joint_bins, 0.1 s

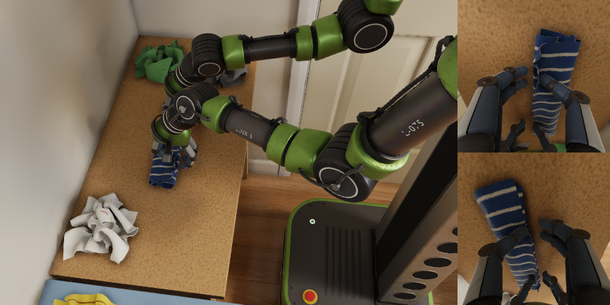R joints -12 4 82 -11 -47 -163, 546 -135 790, 0 0 -100, -100 0 0, 18, tips 0 -18 146, 12 17 146, -12 17 146. L joints -29 12 72 -24 -50 -142, 546 4 790, 0 1 -100, 100 -1 0, 18, tips 0 18 145, 12 -17 146, -12 -17 146. Torso joints 704. Base. Camera 310 586 1697, 10 -56 -82, -99 -14 -3

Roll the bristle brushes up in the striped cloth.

128 128 128 128 128 128 35 128 128 128 128 128 128 128 128 128 128 128 128 128 128 128 38 128 128 128 128 128 128 128 128 128 128 128 128 128
